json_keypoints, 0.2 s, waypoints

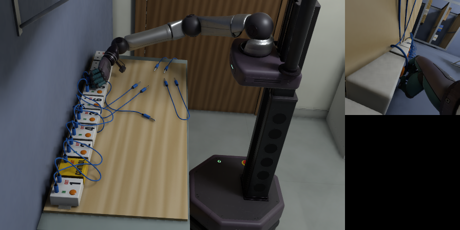R 761 96 67, 84 38 -40, -42 91 0, 0, tips 16 39 104, 19 57 106, 6 44 69, -10 41 60, -22 39 54. Base. Camera 455 1614 1111, -4 -79 -61, -100 -1 7
{"arm": {"points": [661.2, 50.2, 114.8, 765.6, 86.9, 67.3, 757.2, 105.1, 67.2], "thumb": [16.3, 39.0, 104.5], "index": [18.8, 56.6, 106.3], "middle": [6.4, 43.5, 69.3], "ring": [-9.8, 40.9, 60.4], "little": [-21.5, 39.3, 54.5]}, "base": [0.0, 0.0, 0.000]}

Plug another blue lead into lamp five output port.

{"arm": {"points": [661.9, 50.8, 123.7, 768.2, 81.6, 74.6, 754.6, 111.2, 74.5], "thumb": [18.6, 26.0, 107.8], "index": [17.7, 64.8, 108.0], "middle": [6.3, 43.7, 71.1], "ring": [-9.9, 40.2, 65.0], "little": [-20.8, 38.8, 58.8]}, "base": [0.1, 0.1, 0.000]}
